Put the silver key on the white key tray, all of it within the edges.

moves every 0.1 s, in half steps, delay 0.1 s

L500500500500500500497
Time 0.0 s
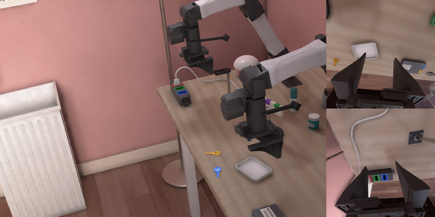C530 R517714686499600499526500403075 L557717543499600500527500404075

L497500510503498500500
L492498524504496498492
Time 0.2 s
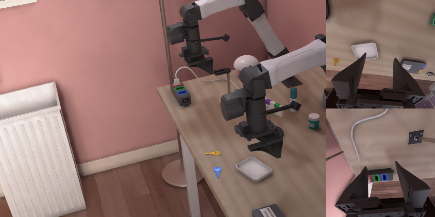C530 R517714686499600499526499403075 L557717543499600500527501404072

L483496550510492497500
L474494580515488496492
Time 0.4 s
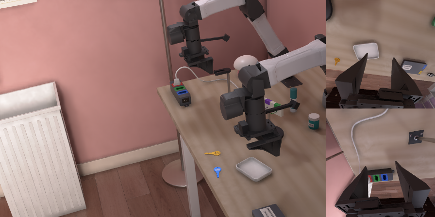C530 R517714686499600499526499403075 L556717546500600502528502404066

L469490601518484496500
L467488612520484497493
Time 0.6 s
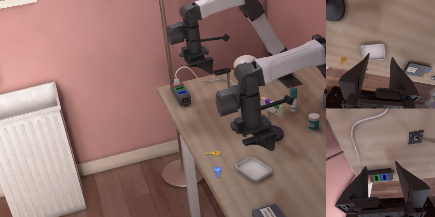C530 R517714686499600499526499403075 L553717554500600507532507406058

L470488619521482498500
L475490623522482497491
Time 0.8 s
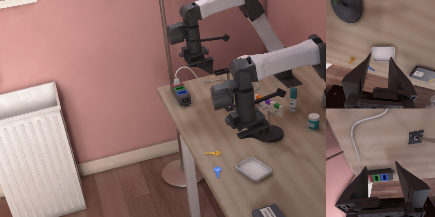C530 R517714686499600499526499403075 L550715564500599513537512408051

L480492626522482494500
L485492625523482492500
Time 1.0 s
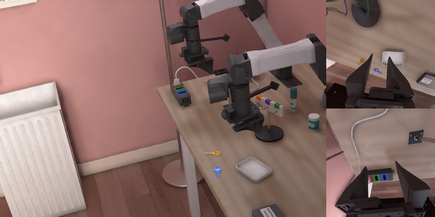C530 R517714686499600499526499403075 L547715575500598520542518411042

L492490623523482489500
L500490616518484489500
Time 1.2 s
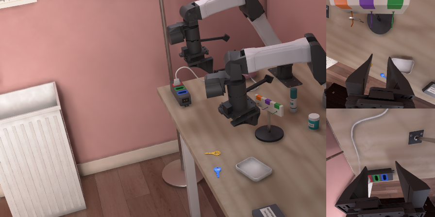C530 R517714686499600499526499403075 L546714587501596527548523415042

L503492594513488489500
L504496565510492493497
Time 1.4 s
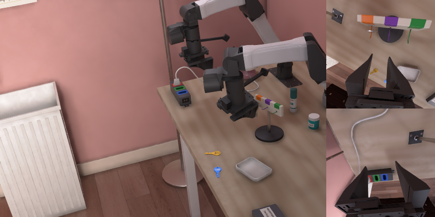C530 R517714686499600499526499403075 L546713597503595532552526419042

L503498540508494496500
L503502520
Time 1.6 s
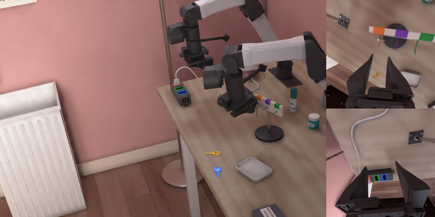C530 R517714686499600499526499403075 L547712603504594535555527421039

hold
hold
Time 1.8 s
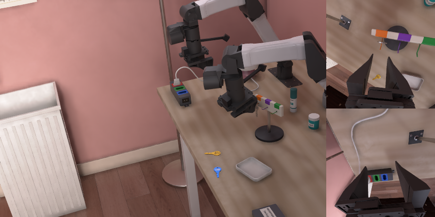C530 R517714686499600499526499403075 L547713604504593536556527422039

L499496504
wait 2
L506502509498498496500
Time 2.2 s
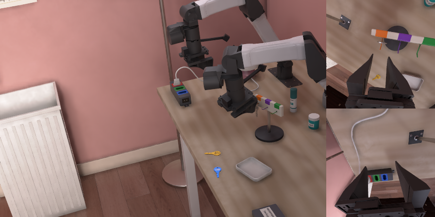C530 R517714686499600499526499403075 L547713604505593536556527421039

L514508518493496492500
L521514525488496486500
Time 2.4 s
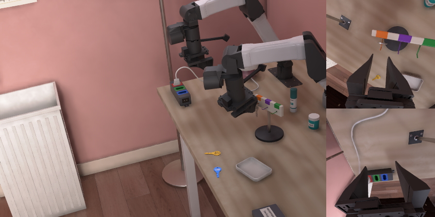C530 R517714686499600499526499403075 L548713605506593535556526422039

L526520526486496485500
L526516522488496486500
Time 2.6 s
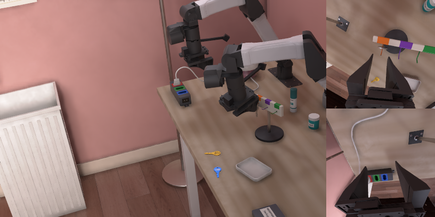C530 R517714686499600499526499403075 L550715607509594532558521421039

L521510515
L514506508496498495500
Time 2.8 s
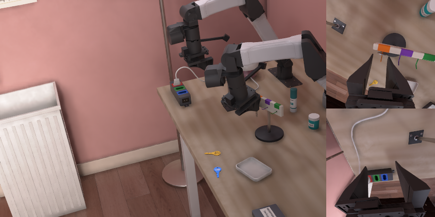C530 R517714686499600499526499403075 L552716609512595529560516421039

L508502503
L503500500498500499500
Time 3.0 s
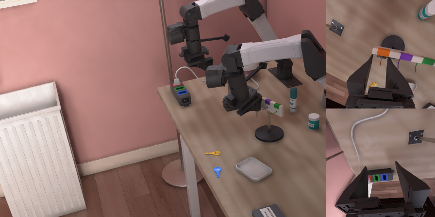C530 R517714686499600499526499403075 L553717610514595528560515421039

hold
L500500500
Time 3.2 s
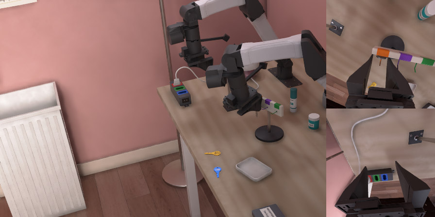C530 R517714686499600499526499403075 L553716610514595528560514421039

L500500500
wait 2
L504502501498500499496
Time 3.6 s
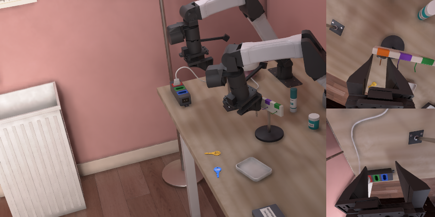C530 R517714686499600499526499403075 L553716610514595528560514421039

L508504503497500498489
hold
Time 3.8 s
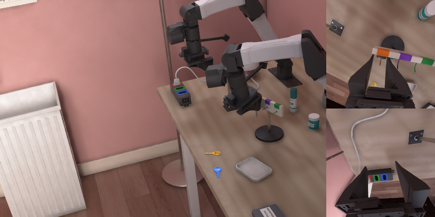C530 R517714686499600499526499403075 L554717611514595528560514421028

hold
hold
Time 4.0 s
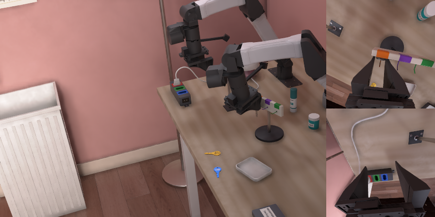C530 R517714686499600499526499403075 L554717611515595527560513421028

L500500500498500499494
hold
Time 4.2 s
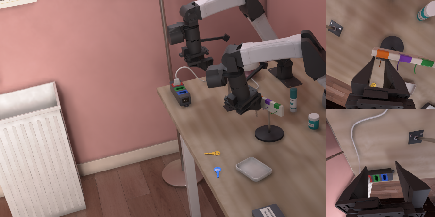C530 R517714686499600499526499403075 L554717611515595527560513421024

L500500500498498499495
hold
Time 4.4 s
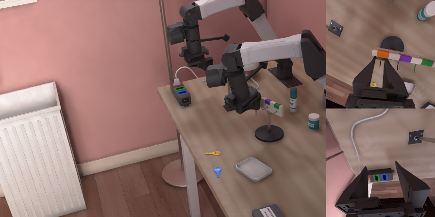C530 R517714686499600499526499403075 L554717611515595527560513421024

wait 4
L496504495498500503500
L491504491494500505500
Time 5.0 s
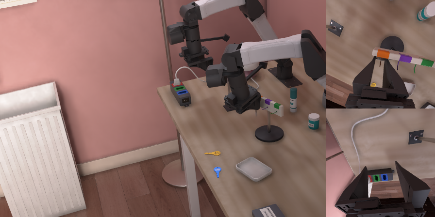C530 R517714686499600499526499403075 L554717611515595527560513421024

L487504491494500508500
L484502488493498510500
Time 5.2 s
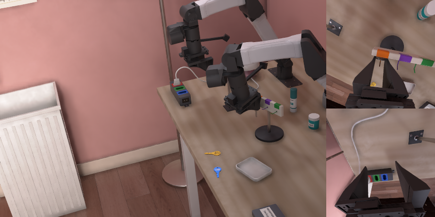C530 R517714686499600499526499403075 L554717610514596525560512421024

L484498488489498515500
L484494488484498518500
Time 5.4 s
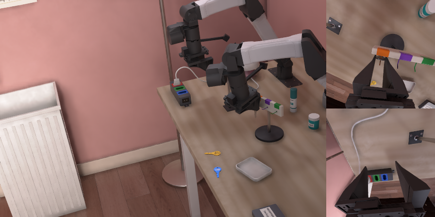C530 R517714686499600499526499403075 L553717610511596524560513421024

L482488487485498521500
L482486487483498523500
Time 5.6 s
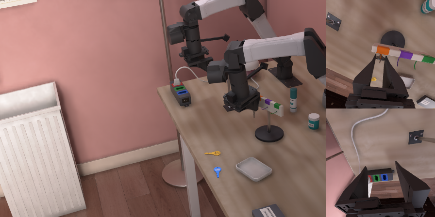C530 R517714686499600499526499403075 L552716609506598520559512421024

L481484489486498519500
L482486487488498516500
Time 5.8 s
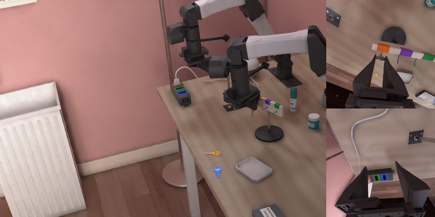C530 R517714686499600499526499403075 L550715608499599515559513420024

L486488492
L491490496495498506500
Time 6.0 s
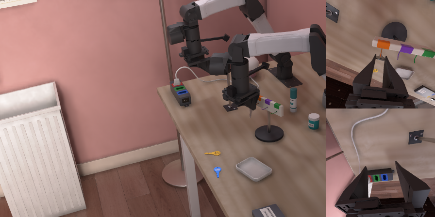C530 R517714686499600499526499403075 L549714606495599512559512420024

hold
hold
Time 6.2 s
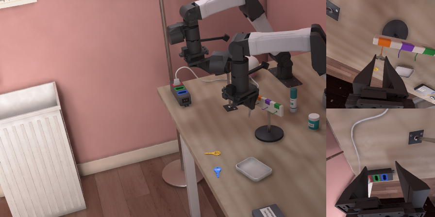C530 R517714686499600499526499403075 L548713606494599511559512420024

hold
L499502482496492502508
L494506461492484504500
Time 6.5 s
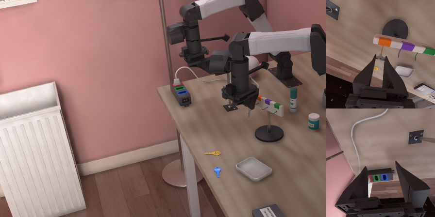C530 R517714686499600499526499403075 L548713606494599510559512420024

L493512438485474507500
L489516420481466509500
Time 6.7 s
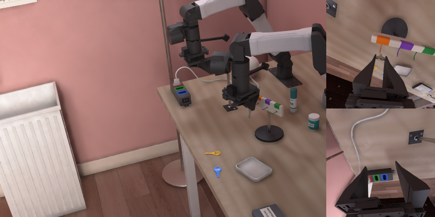C530 R517714686499600499526499403075 L548714603493599508562511422024

L488520407479460509500
L486522403479458509500
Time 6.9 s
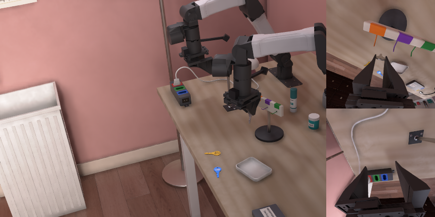C530 R517714686499600499526499403075 L547715596490599501569508428024

L486520403480458510500
L487520406480460510500
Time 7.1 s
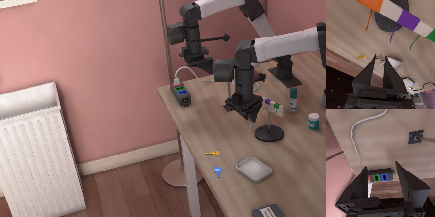C530 R517714686499600499526499403075 L546717587488599493578505437024

L488520415480460510500
L490522419480460507500
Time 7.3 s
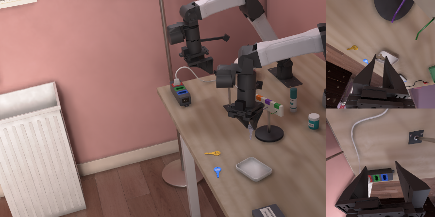C530 R517714686499600499526499403075 L545719578486598485585504447024

L489524423479460509500
L491526427480460510500
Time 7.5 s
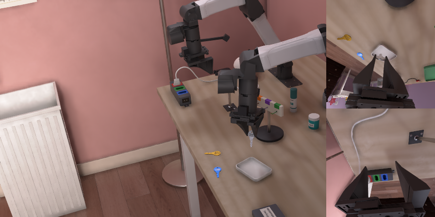C530 R517714686499600499526499403075 L544721571486596477591503458024

L493530435480460510500
L494532444481462509500
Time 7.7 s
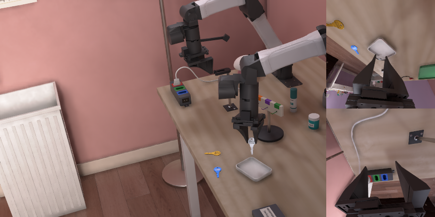C530 R517714686499600499526499403075 L543724564487594469595503470024

L495528452481464509500
L497526463485470507500
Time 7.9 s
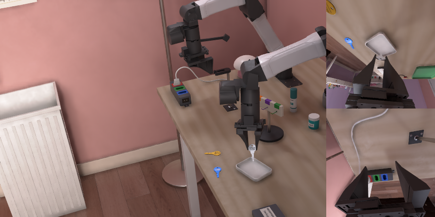C530 R517714686499600499526499403075 L543727559489592462598504481024

L498518476489480505500
L498510486
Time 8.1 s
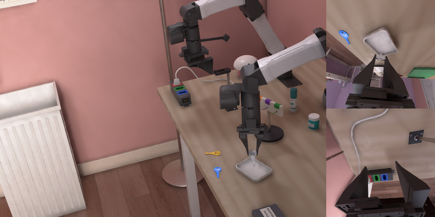C530 R517714686499600499526499403075 L542729555491590457599506491024

L499504492
hold
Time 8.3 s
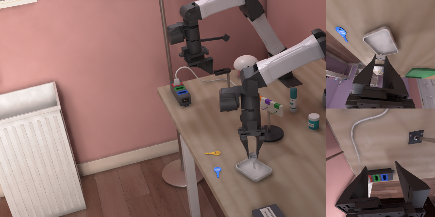C530 R517714686499600499526499403075 L542730554492589454600506494024

hold
hold
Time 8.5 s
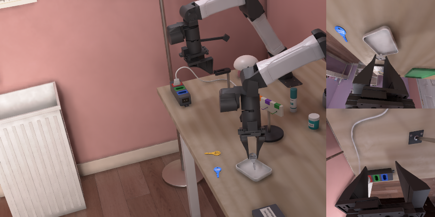C530 R517714686499600499526499403075 L542730554492589454600506495024

hold
L497514498498498499500
L497526498
L497534500
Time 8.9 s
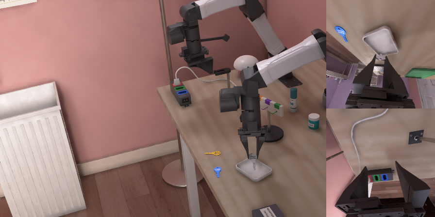C530 R517714686499600499526499403075 L542731554492589454600506495024

L499532504498498499500
L499530509
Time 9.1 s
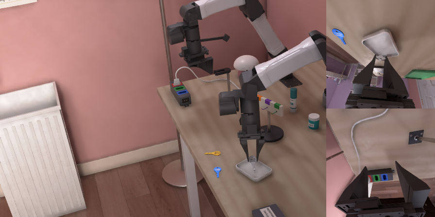C530 R517714686499600499526499403075 L542734554493589454600505495024

L499526512
L499526512497500500508
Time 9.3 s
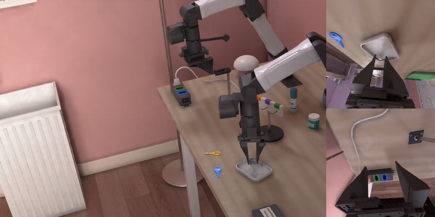C530 R517714686499600499526499403075 L542736555493589454600505495024

L499526509
L499518504
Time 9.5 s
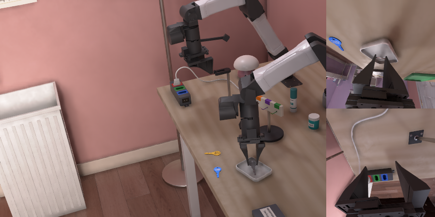C530 R517714686499600499526499403075 L542739556493588454600505495024

hold
hold
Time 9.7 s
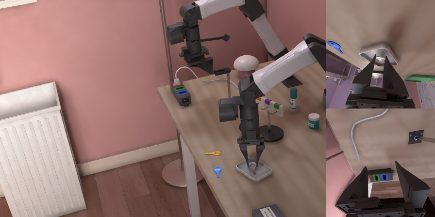C530 R517714686499600499526499403075 L542741557493588453600505495024

hold
hold
L500502500500498500510
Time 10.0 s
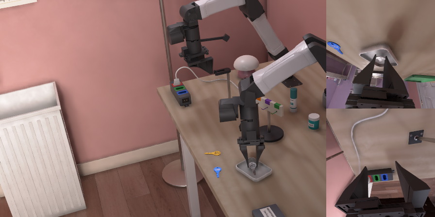C530 R517714686499600499526499403075 L542741557493588453600505495024

L500502500500498500508
hold
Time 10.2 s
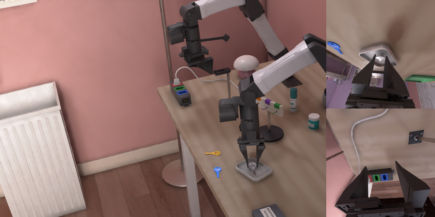C530 R517714686499600499526499403075 L542741557494588453600505495034

hold
L498496499
L498484499
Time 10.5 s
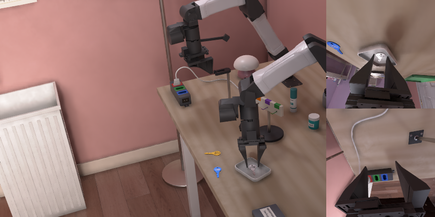C530 R517714686499600499526499403075 L542741557494588453600505495032

L500464500500500500512
L500440500
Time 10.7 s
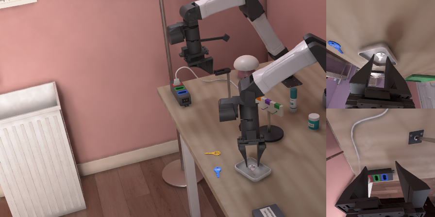C530 R517714686499600499526499403075 L542740556494588453600505495032

L499422502500500500513
L502418501
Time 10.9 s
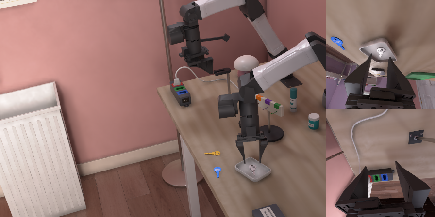C530 R517714686499600499526499403075 L542735556494588453600505495044

L504426501500500500504
L503442502
